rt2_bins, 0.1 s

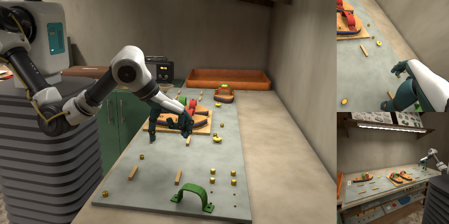R 558 -216 115, -1 0 -100, 84 54 0, 77, tips 15 1 125, 24 93 125, 6 93 125, -10 40 65, -21 39 60. Base. Camera 748 -904 429, -25 91 -33, 96 26 -1

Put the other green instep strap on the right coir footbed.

0 134 118 125 128 128 114 50 128 128 128 128 128 128 128 128 128 128 128 128 128 128 128 128 128 128
